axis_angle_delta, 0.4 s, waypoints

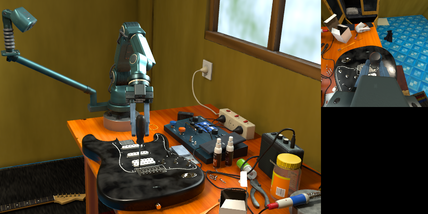R 454 -93 887, 65 -21 -74, -30 -95 0, 26. Camera 1474 -485 1359, -86 38 -34, 40 92 3

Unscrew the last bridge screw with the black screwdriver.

position: 0.2 0.1 0.0; rotation: 0.01 0.00 -1.00 26.8; gripper: 0.0
